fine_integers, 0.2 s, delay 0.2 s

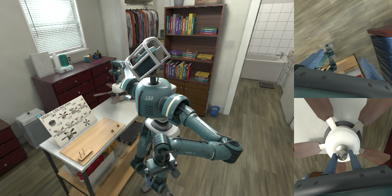R -158 -782 238, -1 0 -100, 54 -84 -1, 35. L 349 370 263, 1 0 -100, 93 -36 1, 110. Base. Camera 655 650 906, -57 -66 -49, -74 67 -4
-15752,-78235,23782,-30135,-8827,233,3450,34893,36985,26265,25876,17760,97,10965,0,0,0

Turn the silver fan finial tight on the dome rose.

-15740,-78226,23768,-27848,-14433,127,3450,34891,36985,26264,25876,17759,98,11000,-5,1,0
